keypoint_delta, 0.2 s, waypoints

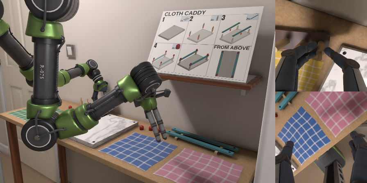R 61 329 807, 24 94 24, 27 17 -95, 126, tips 0 -75 146, 12 74 147, -12 74 147. L -221 431 1381, 0 100 0, 90 0 -44, 17, tips 0 16 146, 12 -18 146, -12 -18 146. Base. Camera 501, 0 24 97, 100 -1 0

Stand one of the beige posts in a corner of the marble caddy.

R499500500i500500500 L501500500485500508515500494t500496500i500506500m500507500 B500500501
